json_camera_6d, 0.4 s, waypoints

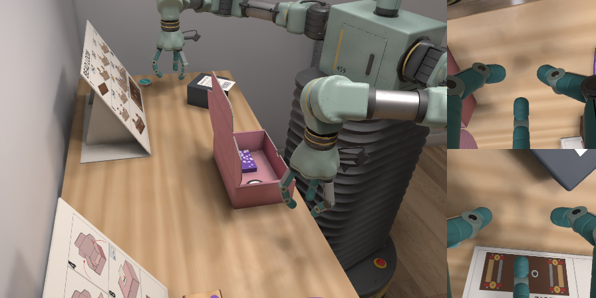R -177 -264 1364, -4 82 57, -16 56 -81, 68, tips 0 -42 146, 36 21 146, -37 21 147. L 170 110 820, -5 82 57, 53 50 -68, 38, tips 0 27 147, 24 -14 147, -23 -14 147. Base. Camera 675, 4 -82 -57
{"right": {"position": [-0.177, -0.264, 1.364], "rotation": [0.986, 0.123, -0.114, -0.164, 0.558, -0.813], "gripper": 0.068, "thumb": [0.000, -0.042, 0.146], "index": [0.036, 0.021, 0.146], "middle": [-0.037, 0.021, 0.147]}, "left": {"position": [0.170, 0.110, 0.820], "rotation": [0.844, -0.272, 0.462, 0.534, 0.499, -0.682], "gripper": 0.038, "thumb": [0.000, 0.027, 0.147], "index": [0.024, -0.014, 0.147], "middle": [-0.023, -0.014, 0.147]}, "base": [0.000, 0.000, 0.000]}

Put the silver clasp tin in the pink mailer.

{"right": {"position": [-0.296, -0.328, 1.451], "rotation": [0.960, 0.191, -0.203, -0.276, 0.539, -0.796], "gripper": 0.068, "thumb": [0.000, -0.042, 0.146], "index": [0.036, 0.021, 0.146], "middle": [-0.037, 0.021, 0.147]}, "left": {"position": [0.170, 0.110, 0.820], "rotation": [0.844, -0.272, 0.462, 0.534, 0.500, -0.681], "gripper": 0.038, "thumb": [0.000, 0.027, 0.147], "index": [0.024, -0.014, 0.147], "middle": [-0.023, -0.014, 0.147]}, "base": [0.000, 0.000, 0.000]}
